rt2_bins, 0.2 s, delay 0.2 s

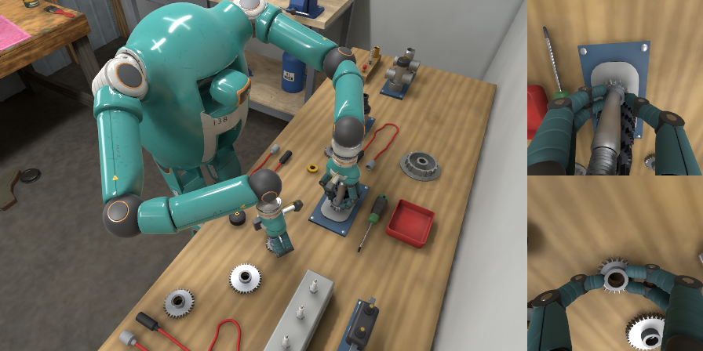R 466 -190 10, 9 9 -99, 91 -41 5, 25, tips 0 -22 129, 12 21 131, -12 21 130. L 531 9 51, 6 0 -100, -100 -4 -6, 25, tips 0 22 146, 12 -20 147, -12 -21 147. Base. Camera 753 -599 818, -42 53 -74, 78 63 0

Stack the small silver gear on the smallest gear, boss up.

0 128 128 128 128 128 128 237 128 135 125 128 123 125 128 123 125 128 128 128 128 128 128 173 128 132 128 128 125 128 128 125 128 128 128 128
